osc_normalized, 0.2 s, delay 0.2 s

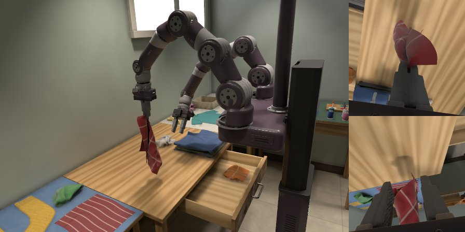R 465 -45 989, -3 63 -78, -100 0 4, 41. L 490 169 1152, 2 -1 -100, 99 10 2, 2. Base. Camera -198 959 1485, 53 -79 -32, -84 -54 -7

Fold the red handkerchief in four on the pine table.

[0.009, -0.003, -0.003, 0.026, -0.013, 0.034, 0.12, 0.001, -0.021, -0.008, 0.003, 0.005, -0.049, 0.89, 0.000, 0.000, 0.000]
